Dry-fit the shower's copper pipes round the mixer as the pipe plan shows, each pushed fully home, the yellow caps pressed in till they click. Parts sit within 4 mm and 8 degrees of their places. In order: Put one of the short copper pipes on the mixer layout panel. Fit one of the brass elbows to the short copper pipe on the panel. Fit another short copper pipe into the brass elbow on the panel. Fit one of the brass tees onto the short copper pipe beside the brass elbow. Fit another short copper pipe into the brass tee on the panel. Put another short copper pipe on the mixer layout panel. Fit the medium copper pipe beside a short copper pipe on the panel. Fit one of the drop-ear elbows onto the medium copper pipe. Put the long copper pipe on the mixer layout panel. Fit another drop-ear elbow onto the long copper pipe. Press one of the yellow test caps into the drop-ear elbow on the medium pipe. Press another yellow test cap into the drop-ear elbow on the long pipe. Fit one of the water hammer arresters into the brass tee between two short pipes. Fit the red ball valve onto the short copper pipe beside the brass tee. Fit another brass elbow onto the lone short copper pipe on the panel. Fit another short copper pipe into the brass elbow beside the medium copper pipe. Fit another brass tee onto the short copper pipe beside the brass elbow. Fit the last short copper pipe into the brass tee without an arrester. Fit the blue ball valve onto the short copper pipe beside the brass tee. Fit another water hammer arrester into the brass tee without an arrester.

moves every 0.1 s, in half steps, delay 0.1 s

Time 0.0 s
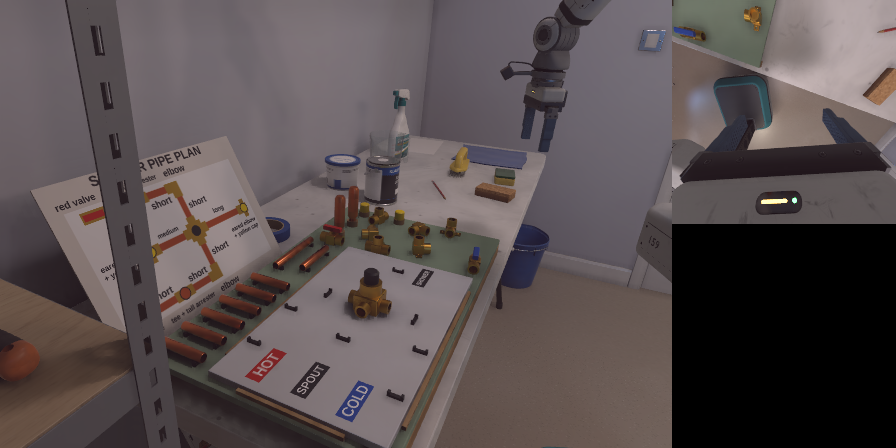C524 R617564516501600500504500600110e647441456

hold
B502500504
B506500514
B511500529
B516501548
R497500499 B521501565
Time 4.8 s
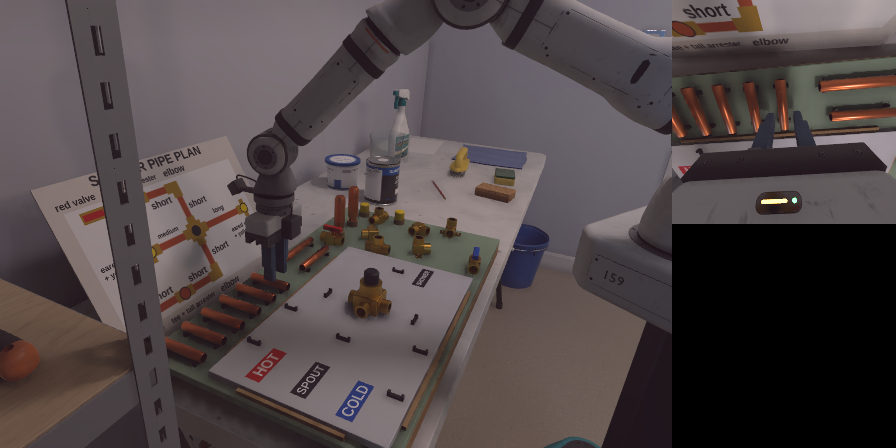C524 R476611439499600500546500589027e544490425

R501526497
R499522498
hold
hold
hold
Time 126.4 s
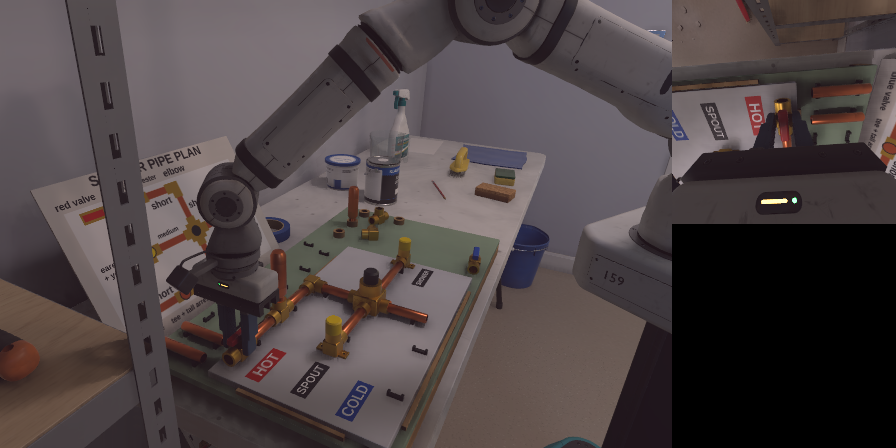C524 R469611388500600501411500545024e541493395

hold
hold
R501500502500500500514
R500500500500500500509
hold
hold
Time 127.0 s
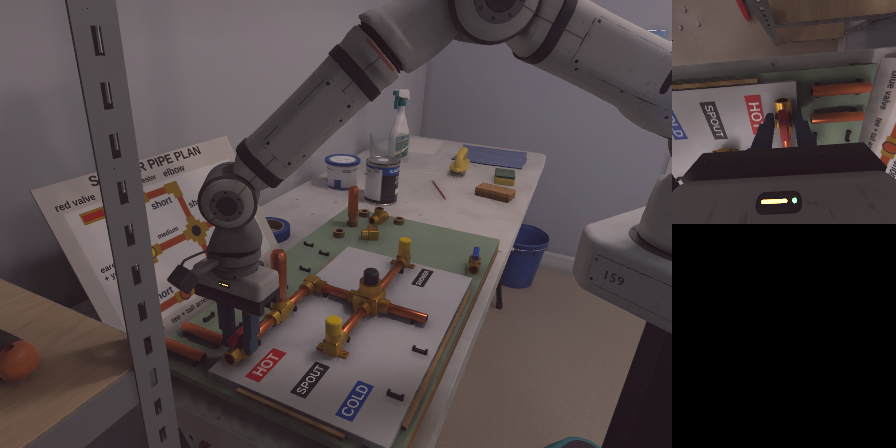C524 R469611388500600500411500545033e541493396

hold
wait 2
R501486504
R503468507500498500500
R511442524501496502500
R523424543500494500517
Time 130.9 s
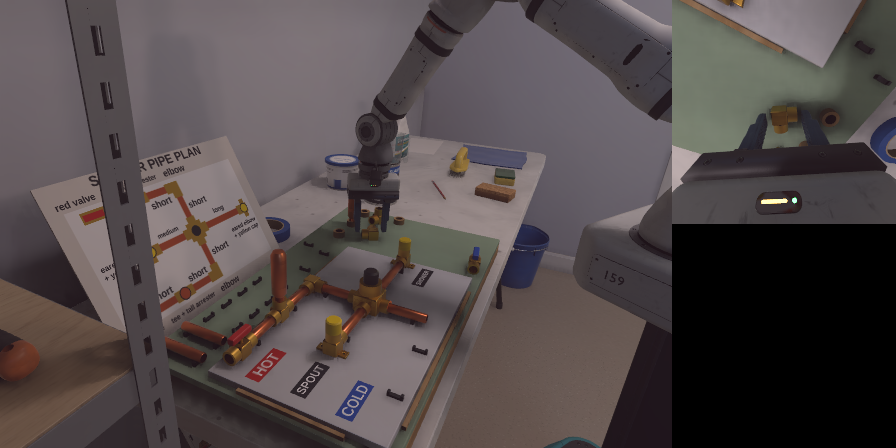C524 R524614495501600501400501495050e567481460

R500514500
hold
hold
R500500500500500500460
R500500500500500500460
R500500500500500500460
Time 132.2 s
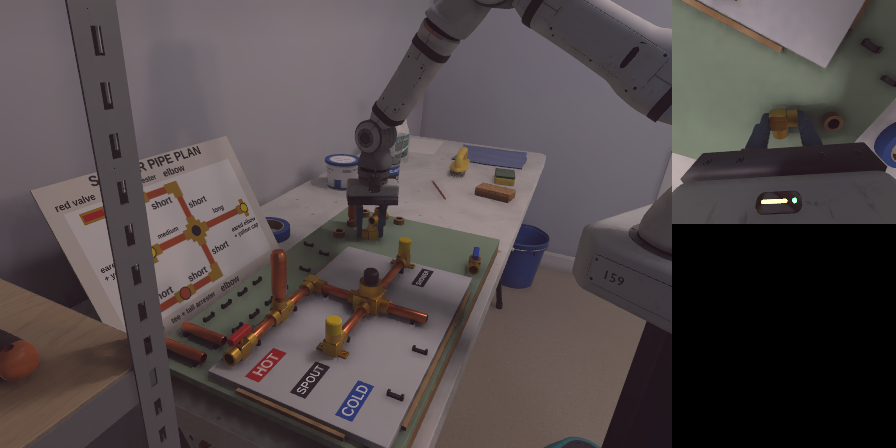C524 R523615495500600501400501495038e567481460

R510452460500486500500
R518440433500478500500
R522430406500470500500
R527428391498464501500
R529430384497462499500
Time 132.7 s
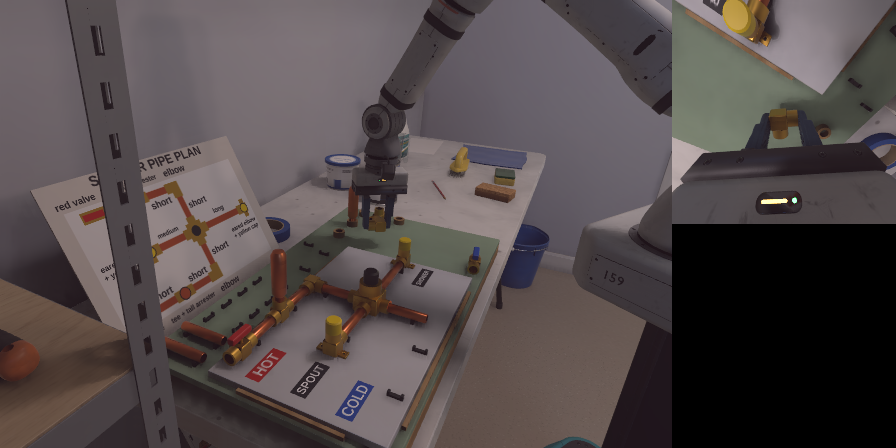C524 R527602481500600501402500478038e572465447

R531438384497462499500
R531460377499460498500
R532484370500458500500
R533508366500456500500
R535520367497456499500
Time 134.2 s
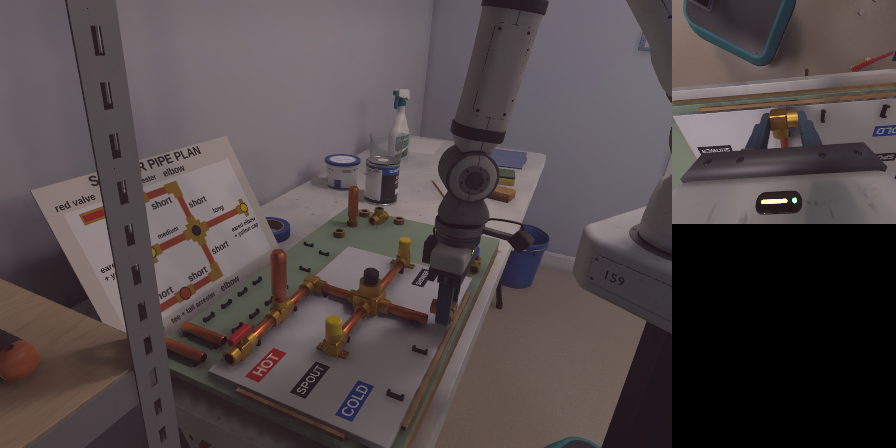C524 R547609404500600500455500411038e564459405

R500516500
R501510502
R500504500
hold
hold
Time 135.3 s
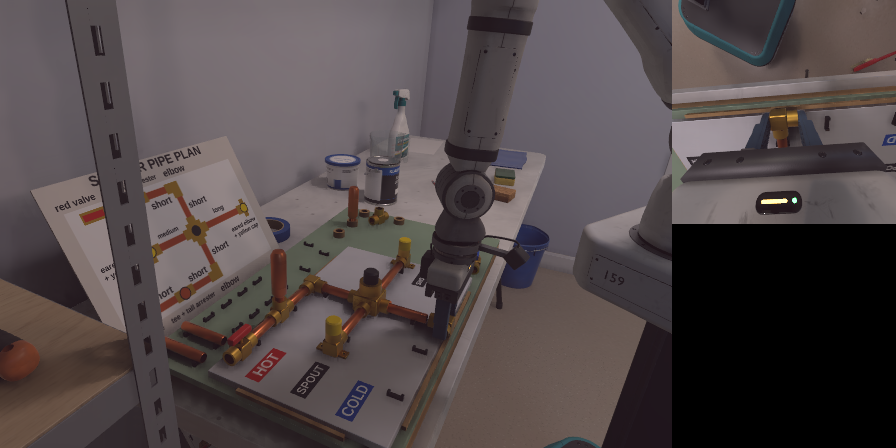C524 R546612404500600500455500411038e562461405

R489502504
R489500504
R489500504
R489500504
R489500506
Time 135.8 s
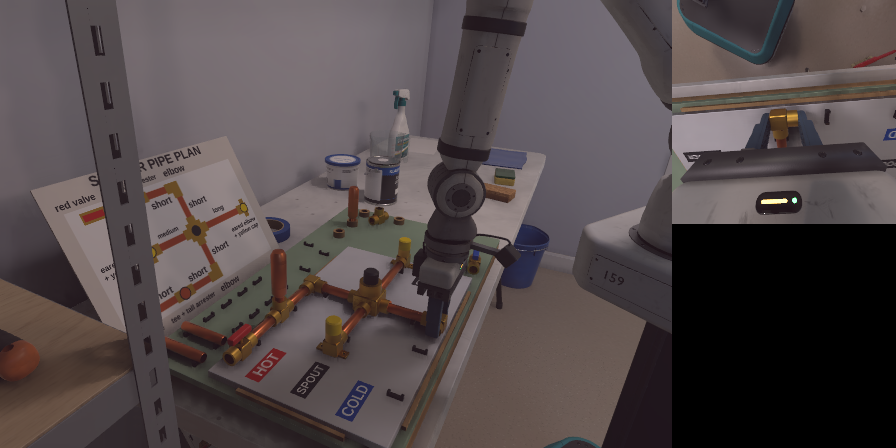C524 R544612405500600500455500411038e561462406

R489500506
R493500505
hold
hold
R496500501500500500514
R496500501500500500509
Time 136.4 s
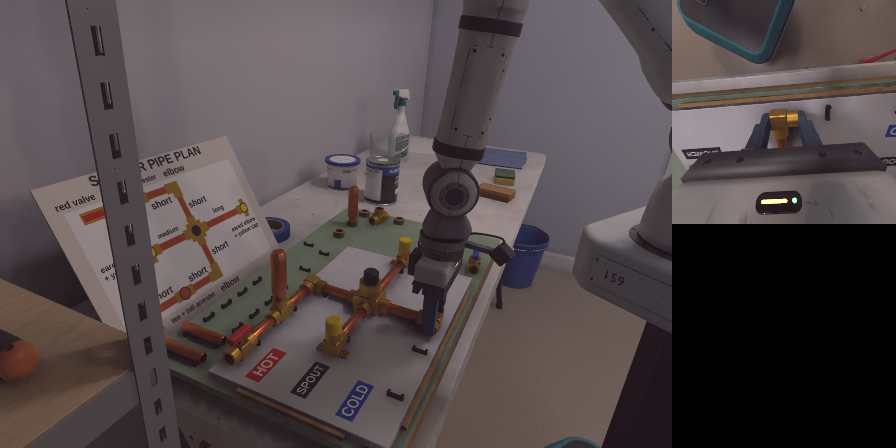C524 R543612406500600500455500411038e561462407

hold
hold
hold
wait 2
R500484500
R497468499
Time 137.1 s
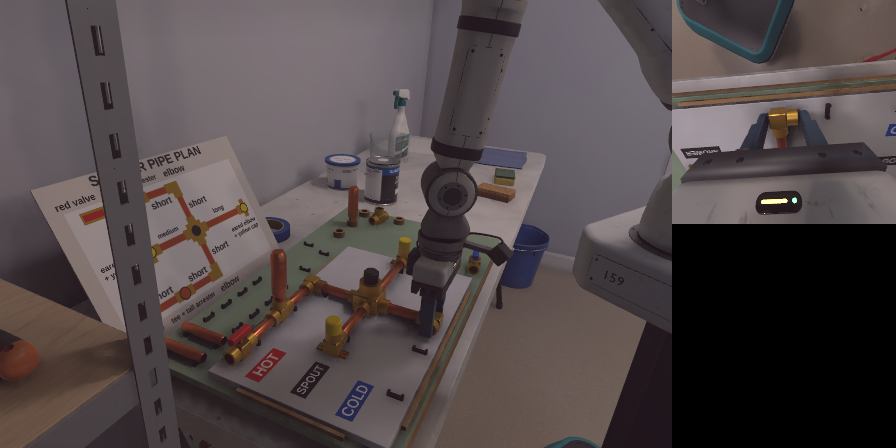C524 R542612406500600500455500411047e562462407

R491446499
R476436498500500500480
R444436498
R411442495
R385446494
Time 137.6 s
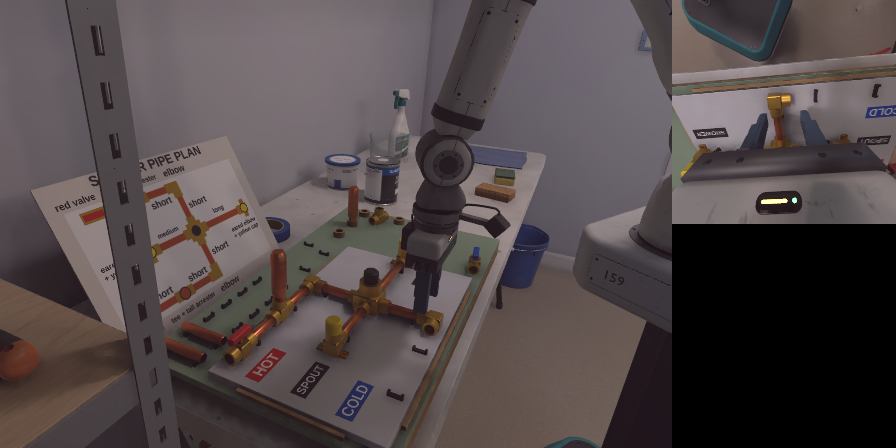C524 R535599406500600500455500411040e570454406

R374446494
R369446494
R369446494
R369446494
R372448495
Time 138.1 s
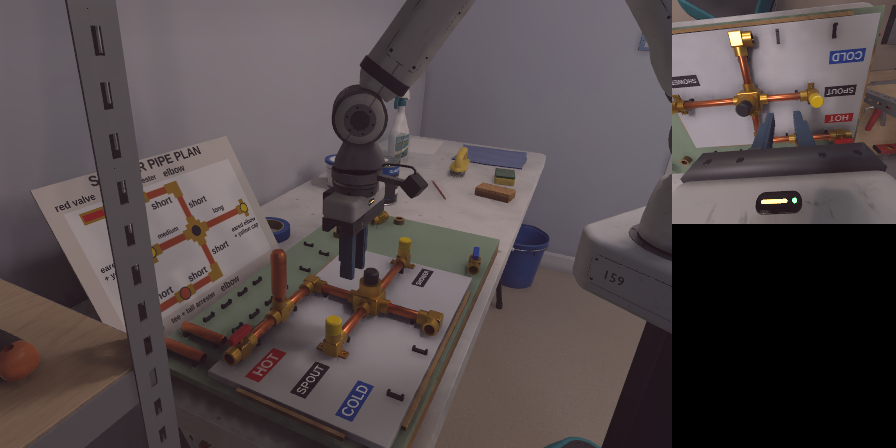C524 R503585404501600500455501411027e565458405

R372454495
R376468493
R389498495
R404532495
R413572496
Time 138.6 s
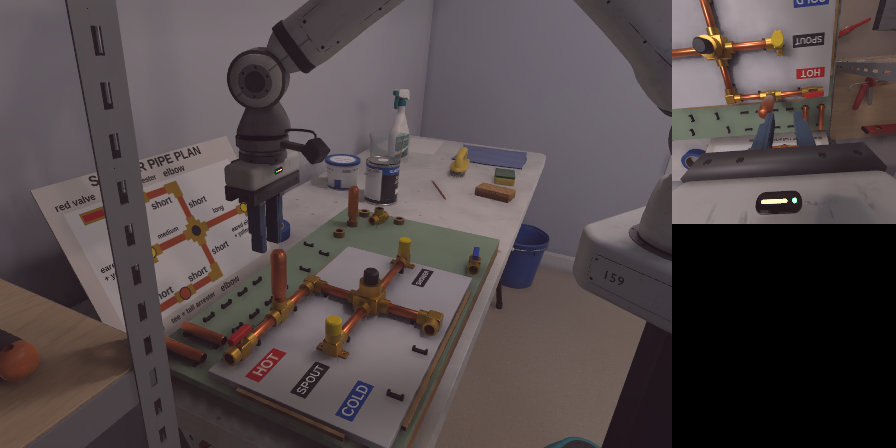C524 R473578403501600501454501411027e551474404

R417596495
R423606495
R430600496
R445584497
R461570498
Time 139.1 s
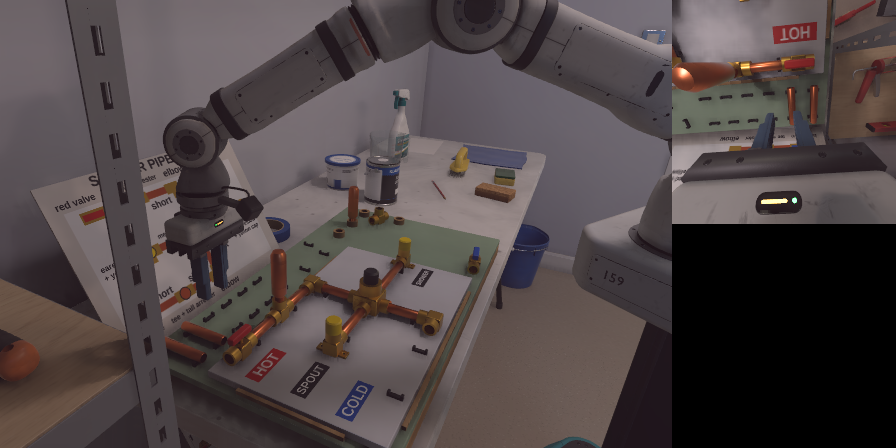C524 R454601402501600501454501411027e537505404

R476548498
R489532500
R496514500
hold
hold
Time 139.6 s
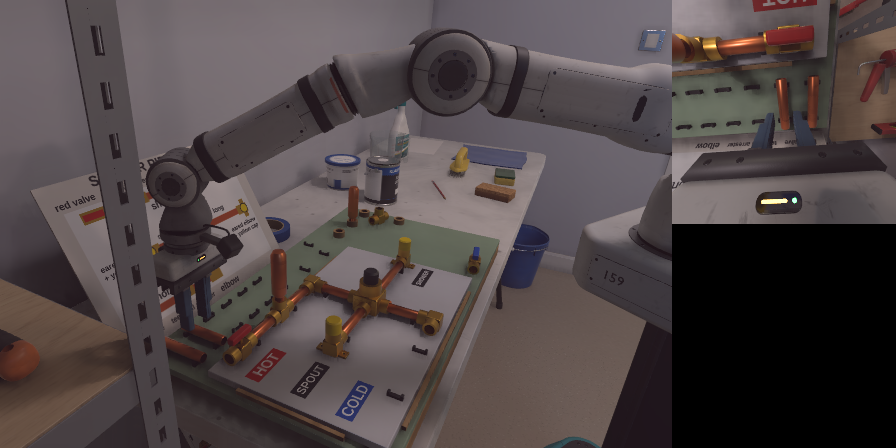C524 R449610402500600501454501411027e534514403

hold
hold
R500510500501504502500
R500522500501506502500
R500528500
R500522500
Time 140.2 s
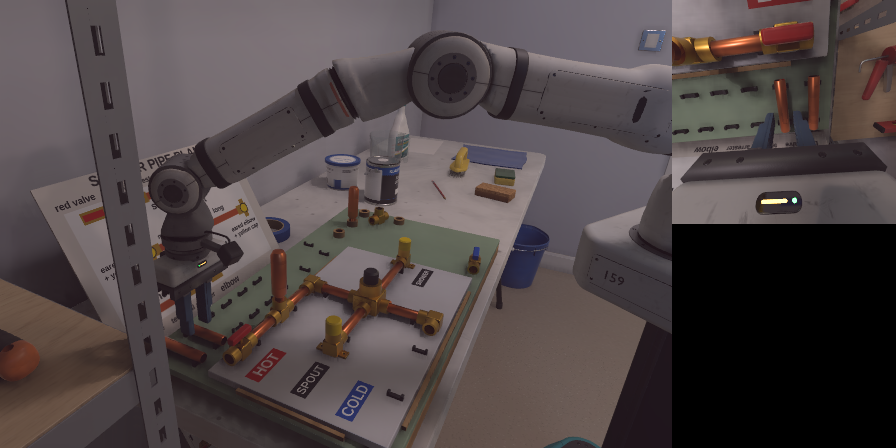C524 R449614402499600501452501412027e534516403

hold
R500502500
hold
R500500500500500500474
hold
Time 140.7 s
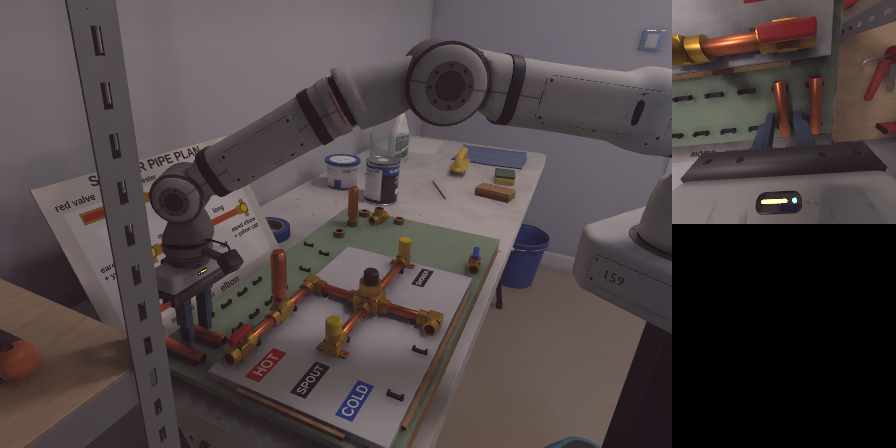C524 R449615402499600501452500412027e534517403

hold
hold
hold
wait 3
R503486501500502500500
R511468500500506500500
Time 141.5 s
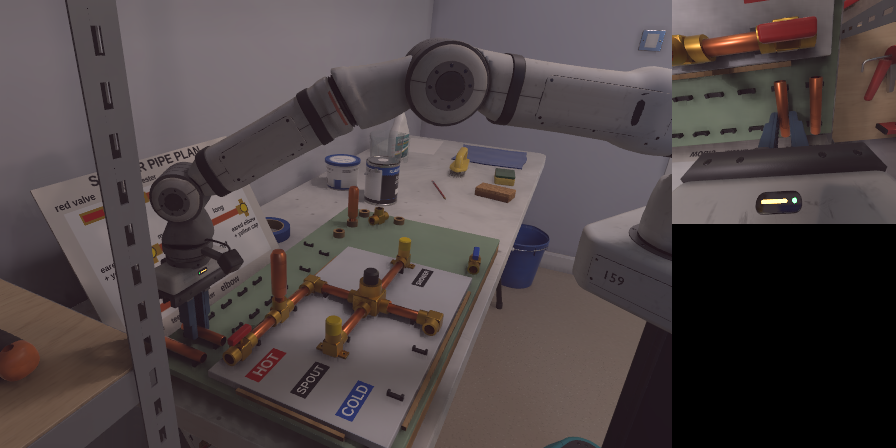C524 R450615402500600501452501412015e534516403

R529440498500516500500
R554420497500526500500
R579406494500540500500
R598406493499548498500
R606412492499552498500
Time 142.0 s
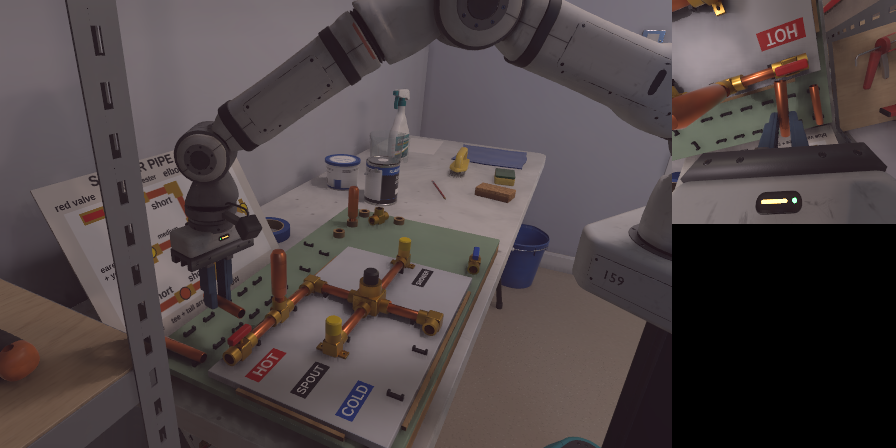C524 R464596401499600501431500428015e543487403

R602422494501552497500
R594444494501548497500
R590470494499544498500
R598506493499550498500
R612532492500558500500
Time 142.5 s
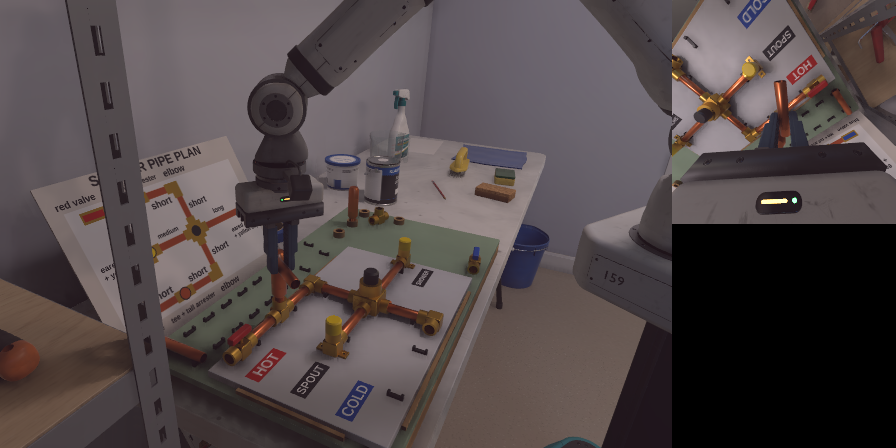C524 R488585399499600501407499462015e559465402

R624550490502562499500
R629554490502564499500
R631554491499566498500
R629552492499566498500
R621548491499560498500
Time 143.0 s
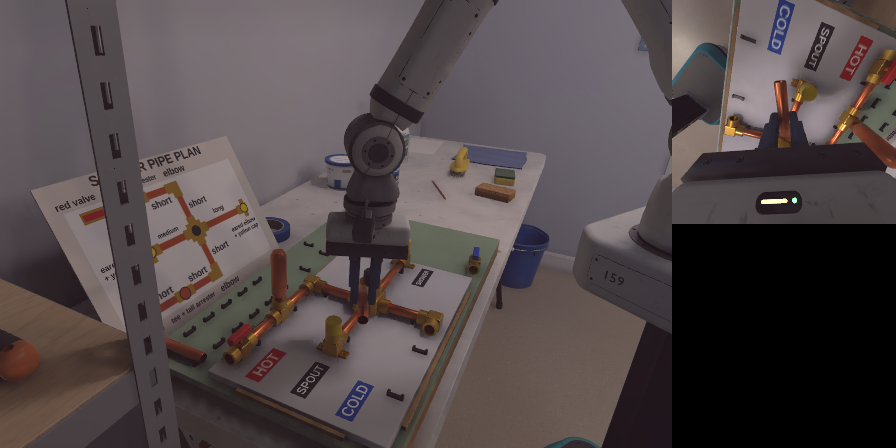C524 R520598397499600501401499517015e566458400

R603546491502552499500
R574548493502538499500
R548550497499524498500
R523542500499512498500
R509530501
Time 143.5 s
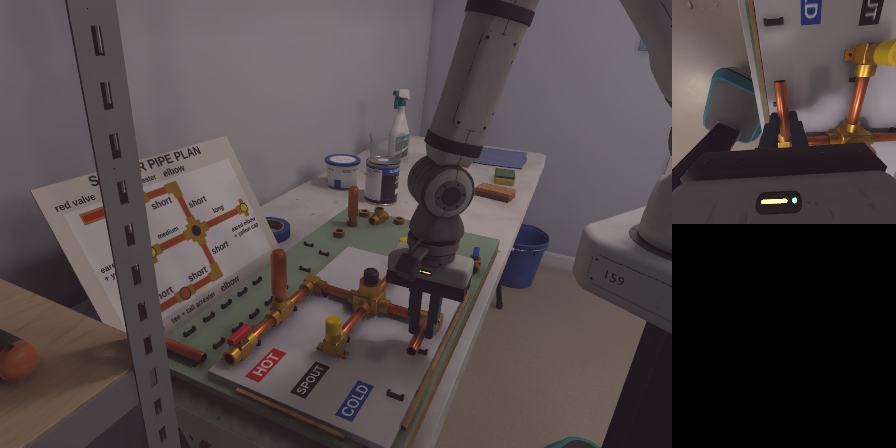C524 R537610395501600501411500545015e562461398

R502516499
R500510500
hold
hold
hold
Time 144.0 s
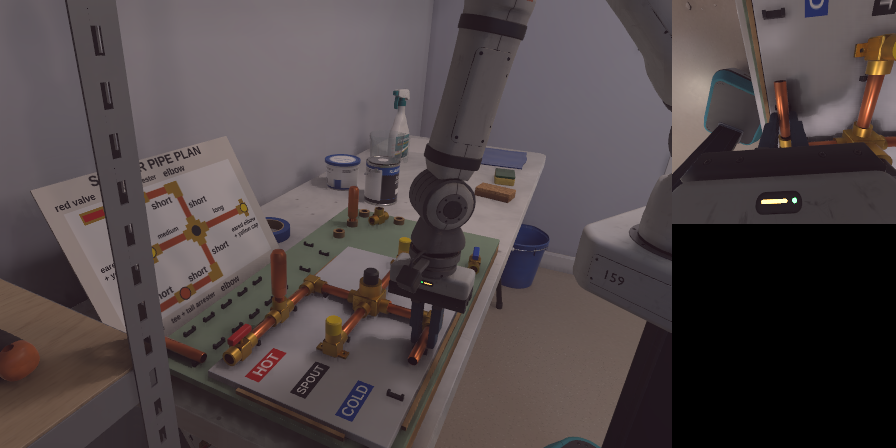C524 R538612395501600501411500545015e560463397

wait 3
R501502502
R502502506
R504500509
R504500511
R504502511
R505502509
R506500511
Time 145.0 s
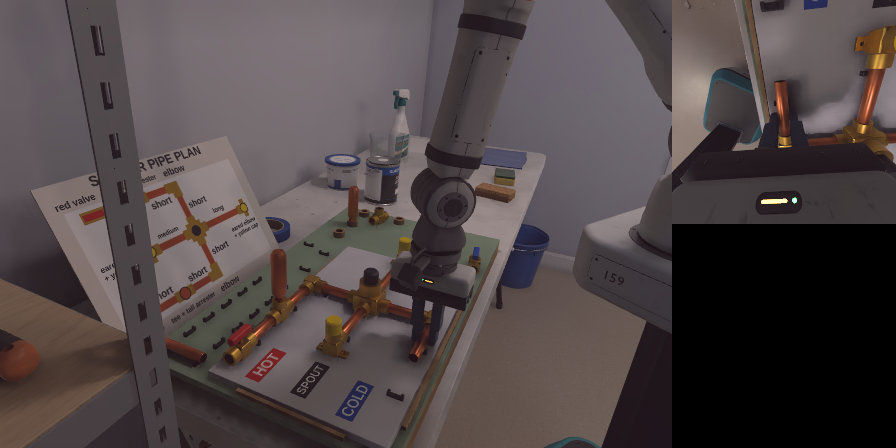C524 R538612397500600501411500545015e561463399

R499500498500500500500
hold
R496500495
hold
hold
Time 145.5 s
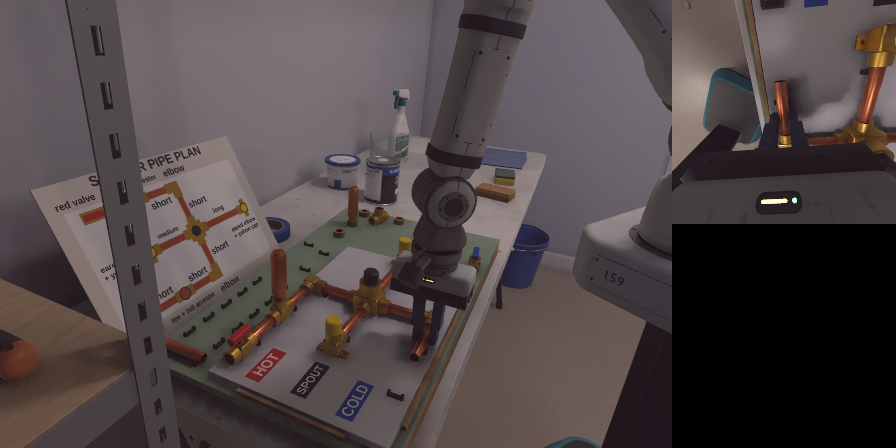C524 R538612397500600501411500545015e561463399

hold
R497502493
R492502486
R495502487
hold
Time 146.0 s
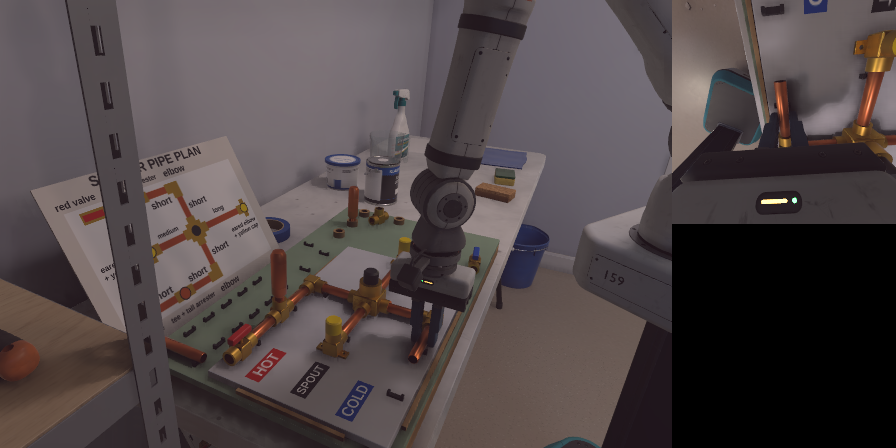C524 R537612395500600501411500545015e560463398

R500502500
hold
hold
R500500500
R501498502
R502498506
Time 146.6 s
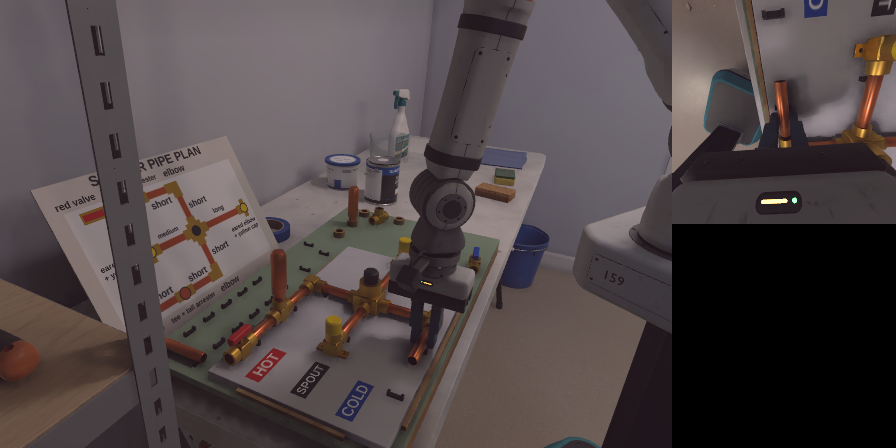C524 R537612395500600501411500545015e561463397

R504498509500498500500
R505500509
R505500509
R504500509
R500500500
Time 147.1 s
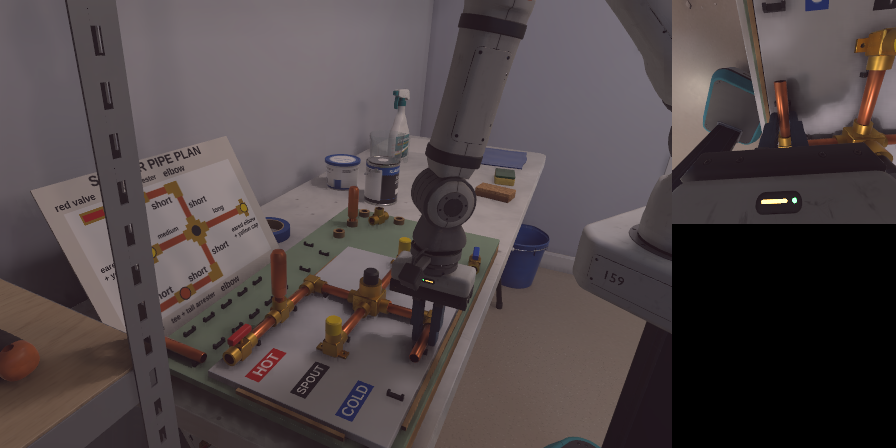C524 R538612397500600501411500545015e561463399

hold
R498498494
hold
hold
R500500500
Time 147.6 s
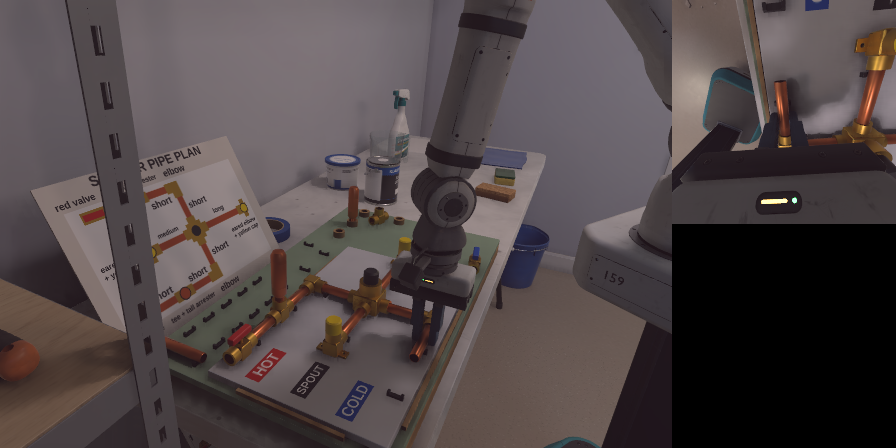C524 R538612397500600501411500545015e561463399

hold
R496502495
R494502489
hold
R499502496
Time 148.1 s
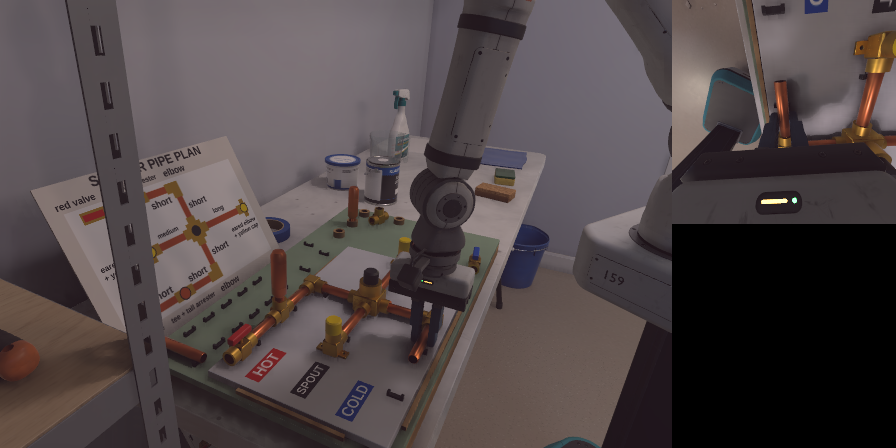C524 R537612395500600501411500545015e560463398

hold
hold
hold
hold
R503500501
R503500503
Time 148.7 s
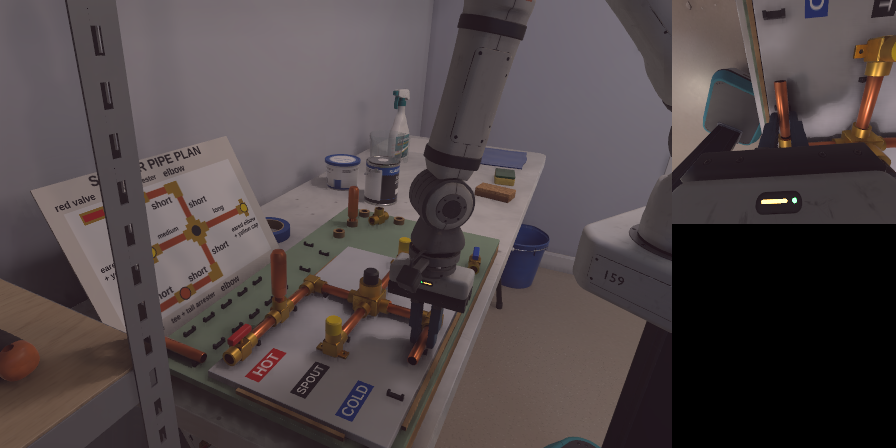C524 R537612395500600501411500545015e560463398

R505500507
R504500509
R504500511
R506500511
R505500509
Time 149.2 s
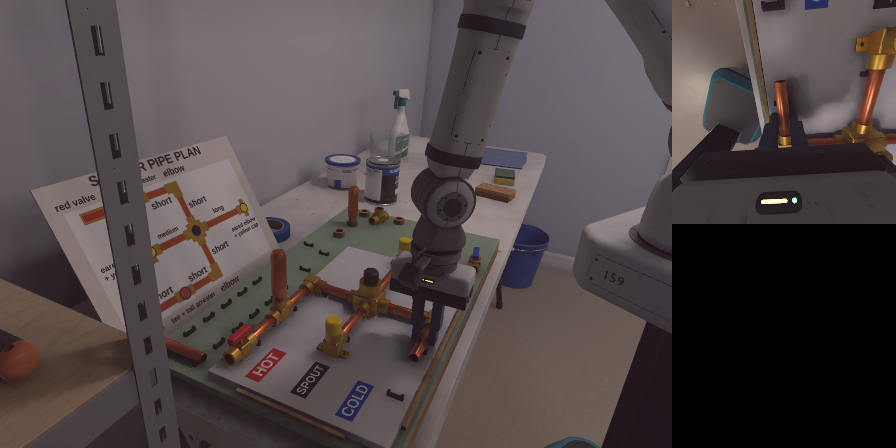C524 R538612397500600501411500545015e561463399

R505500509
R504500509
R504500509
hold
hold
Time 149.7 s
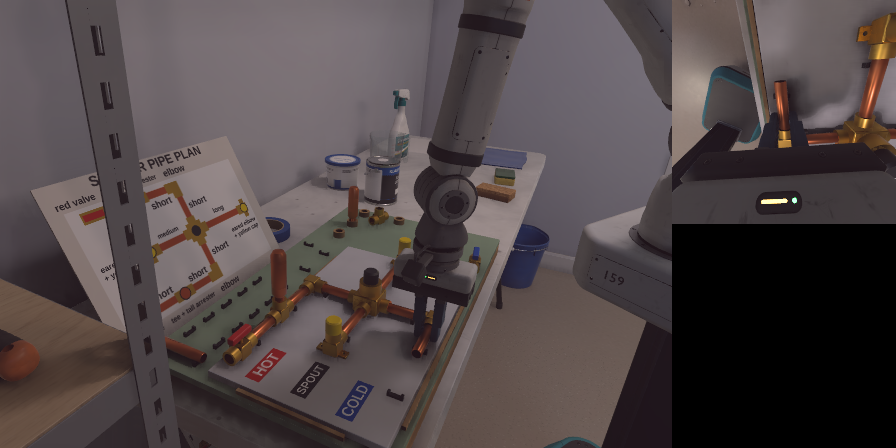C524 R539612399500600501411500545015e561463400

hold
R500500500500500500515
R500498500500500500509
hold
hold
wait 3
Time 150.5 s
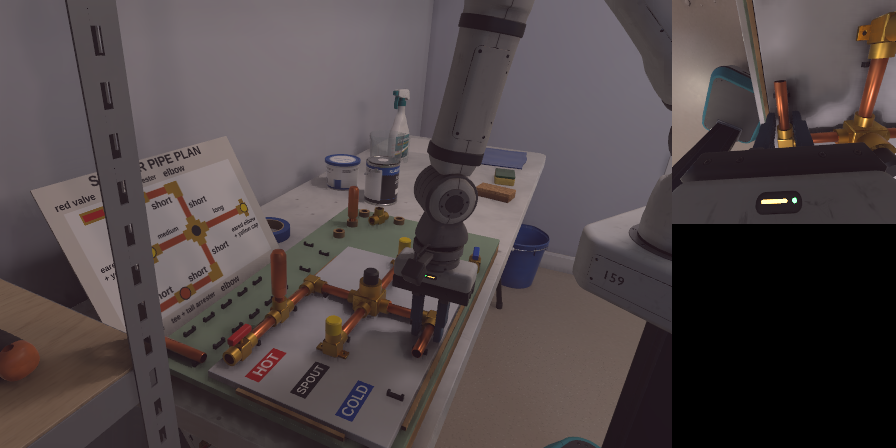C524 R539612399500600501411500545024e561462400

R501486502
R500472504
R499458520
R498456539500502500511
R494462575500506500500
R493472605500508500500
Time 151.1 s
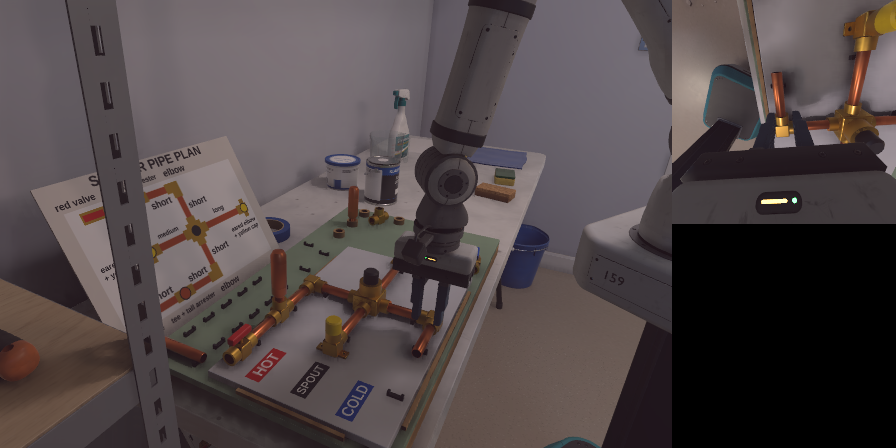C524 R539604404500600501411500546024e568456406

R490478628500510500500
R491478636500510500500
R488476639500510500500
R489478641502510499500
R489482641503510501500
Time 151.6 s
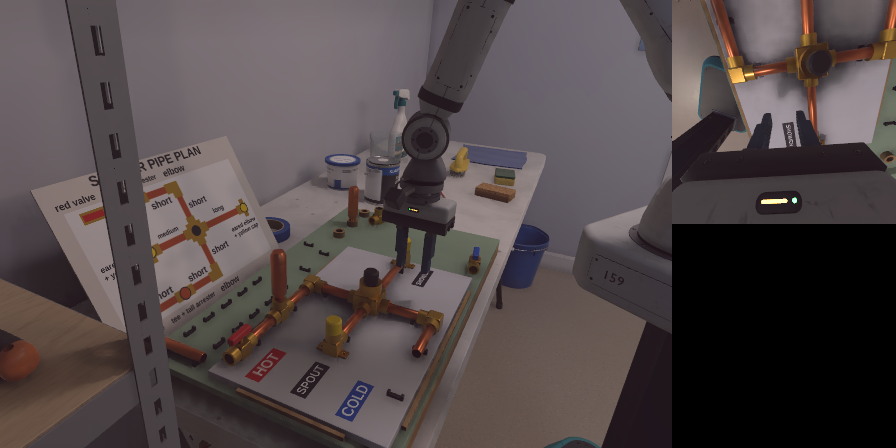C524 R537598436500600500415500553035e573454426

R491486640503510501500
R491492640500510500500
R489500641500510500500
R489510641500510500500
R488518639502510499500
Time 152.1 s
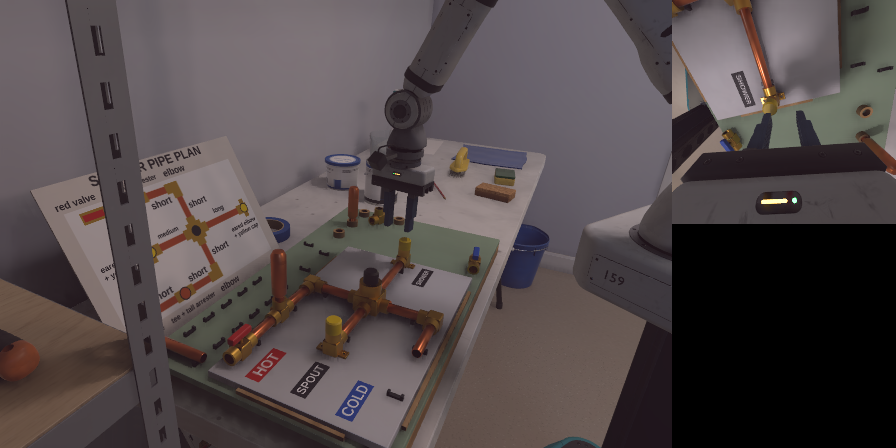C524 R534596471500600500420500560035e576460445

R490522638502510499500
R489524636503510501500
R491522629501510502500
R491520619500510500500
R492518597502508499500
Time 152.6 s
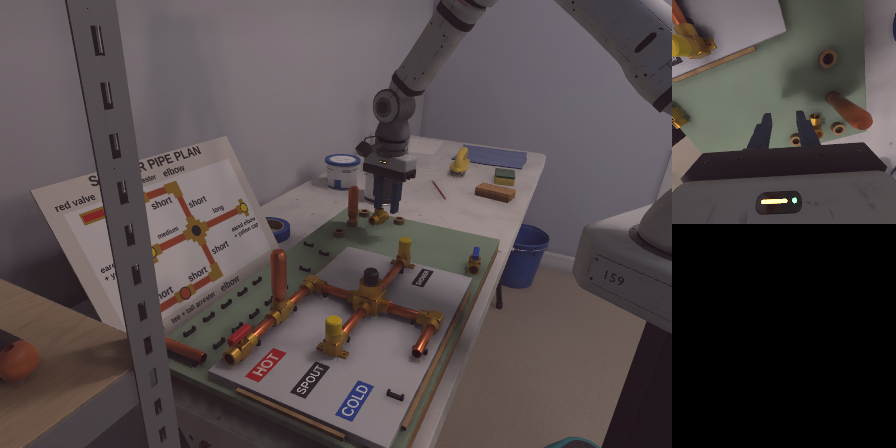C524 R532601505500600500426500567035e576474463

R492520576502506499500
R494518547
R498516529
R500510511
R501504502
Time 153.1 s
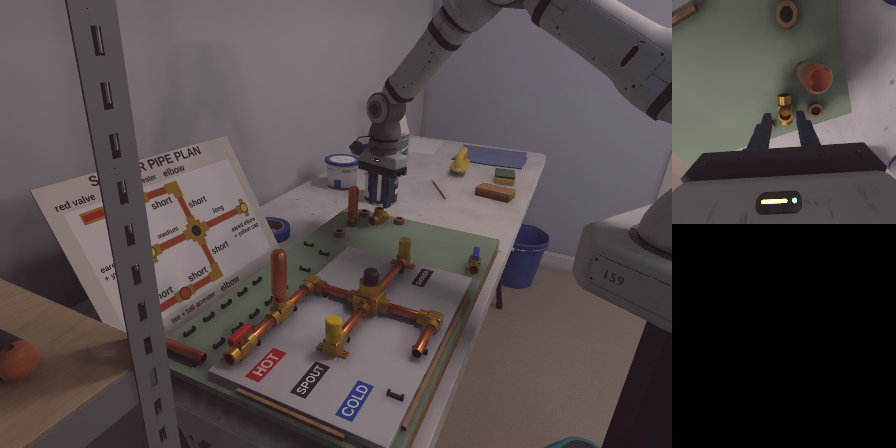C524 R530605519501600500428500569035e575482469

hold
hold
hold
R500510500
R500524500
R500538500
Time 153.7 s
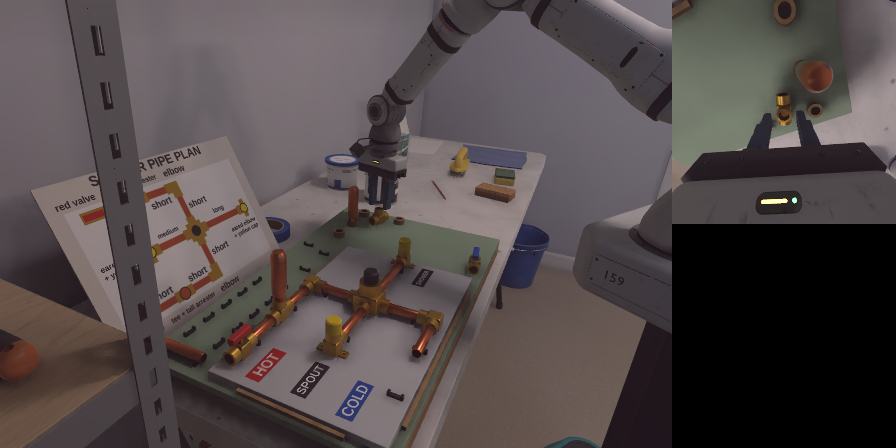C524 R531608519501600500428500569035e575484470

R498540501
R500534500
R500522500
R500510500
hold
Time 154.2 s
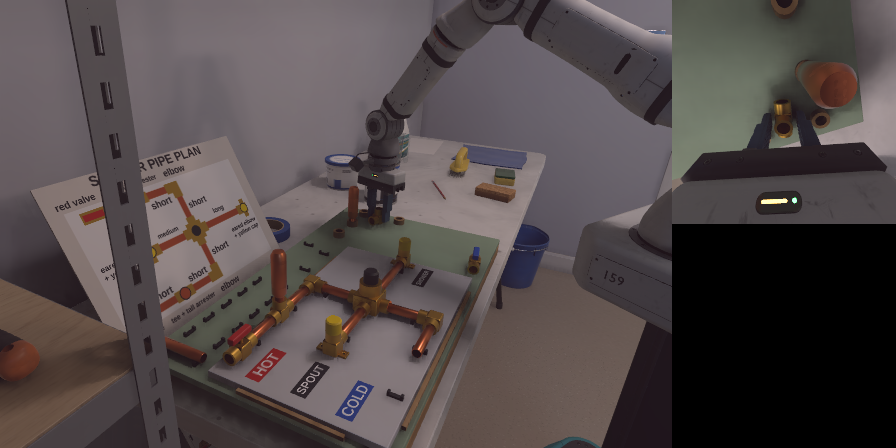C524 R530615519501600500428500569035e573488472

hold
R500500500501500502466
hold
hold
hold
hold
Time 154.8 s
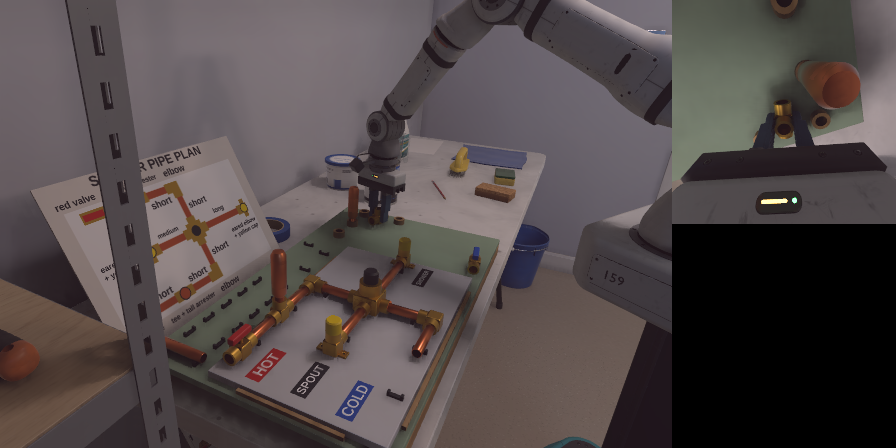C524 R530615519500600501428499569024e573488472

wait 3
R499486498
R499472492
R500458472
R501456446499498498500
R498458411499494498500
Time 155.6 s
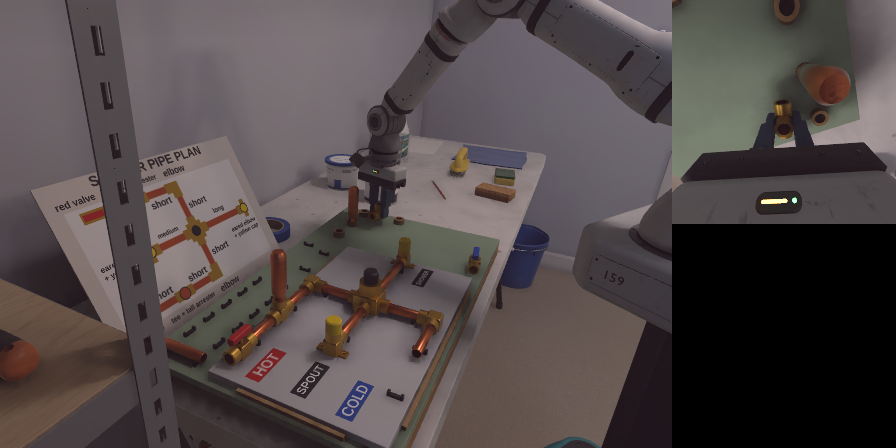C524 R530609516500600501428499569024e574481468

R498462386500492500500
R498464370500492500500
R501464365500492500500
R501464365497492499500
R501466365497492499500
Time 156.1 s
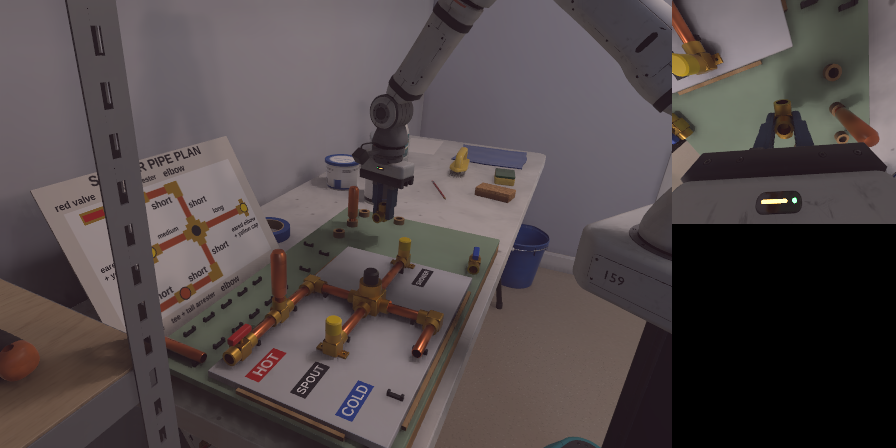C524 R530600486500600502424499565024e574465450

R499466366498490501500
R498470364500490500500
R499480361500492500500
R499494361497492499500
R499502361497492499500
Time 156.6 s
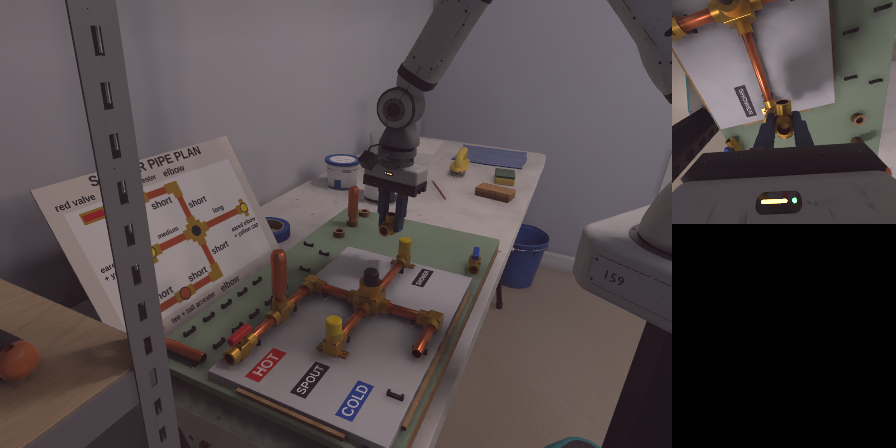C524 R530593452500600502419499559024e574455430

R498506360498490501500
R498508360498490501500
R498512360498490501500
R497518362498492501500
R497524362500492500500
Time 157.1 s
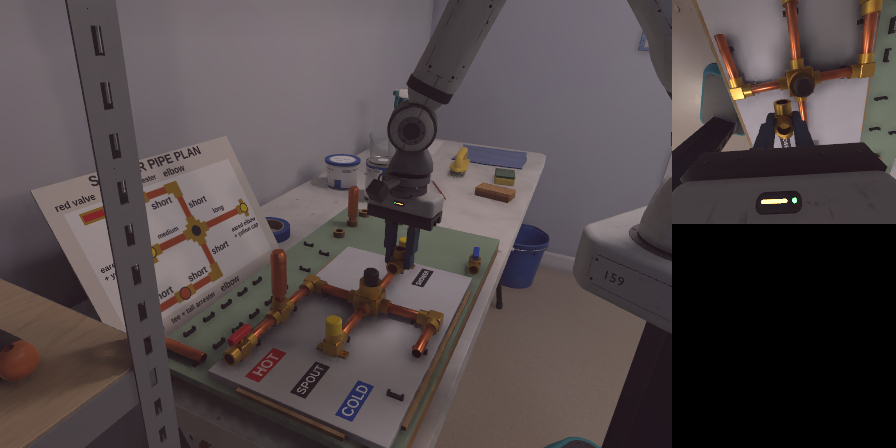C524 R530595418499600501415499552024e571453410

R499528366499492498500
R498528370497492499500
R498526386498492501500
R498528404498494501500
R498538437498496501500
